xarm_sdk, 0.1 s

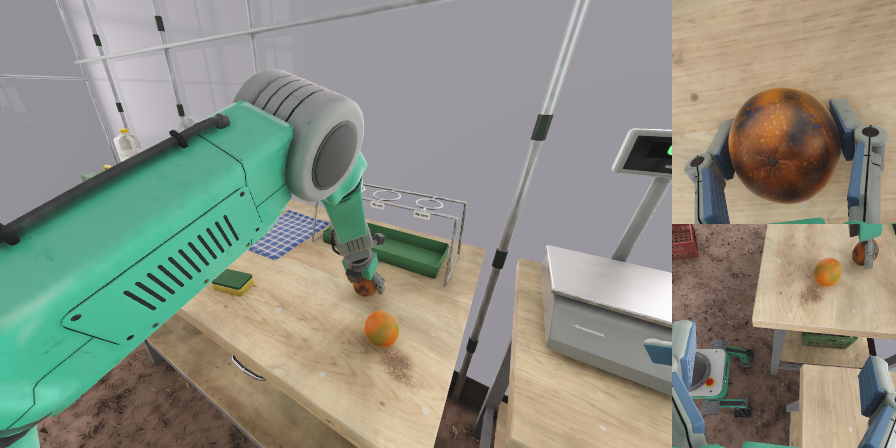R 388 -157 1126, 8 80 -59, 98 -16 -8, 116. L 679 235 903, 44 -3 -90, -7 -100 0, 71. Base. Head 28 26. Camera 125 40 1372, 80 42 -44, 46 -89 0
right.set_servo_cartesian([387.8, -157.2, 1126.0, -172.2, -53.2, 74.3])
right.set_gripper_position(850)
left.set_servo_cartesian([679.3, 234.7, 903.2, -180.0, -26.1, -3.8])
left.set_gripper_position(522)
base.move(0.0, 0.0, 0.0)
head.move(27.6, 26.0)

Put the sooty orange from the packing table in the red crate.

right.set_servo_cartesian([387.8, -157.1, 1126.0, -172.3, -53.1, 74.4])
left.set_servo_cartesian([677.6, 235.4, 912.7, -180.0, -26.2, -3.8])
left.set_gripper_position(491)
